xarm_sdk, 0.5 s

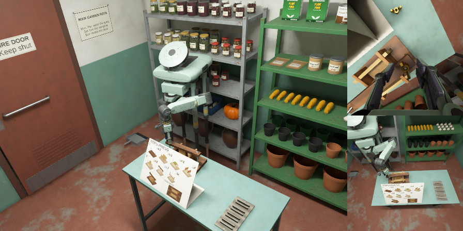R 605 170 967, -1 0 -100, -75 -66 0, 54. Base. Camera 1846 1038 2105, -71 -46 -53, -49 87 -10
arm.set_servo_cartesian([605.2, 169.9, 966.6, 179.7, 0.3, -48.7])
arm.set_gripper_position(384)
base.move(0.0, 0.0, 0.0)

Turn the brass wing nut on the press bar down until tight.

arm.set_servo_cartesian([605.2, 169.9, 966.7, 180.2, 0.0, 12.8])
base.move(0.0, 0.1, 0.0)
